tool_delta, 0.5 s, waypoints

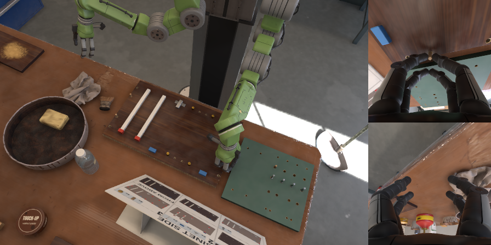R -447 969 942, -30 94 -16, 50 1 -87, 72, tips 18 -44 146, 18 44 146, -18 44 146, -18 -44 146. L 198 1017 396, 13 99 -11, 65 -1 76, 6, tips 18 11 147, 18 -11 147, -18 -8 146, -18 6 146. Base. Camera 1064, 2 87 50, 100 -3 0

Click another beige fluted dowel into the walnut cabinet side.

R500500500500500500501t500500500i500500500m500500500r500500500 L496500488500500500510t500504500i500495500m500494500r500508500 B500500500
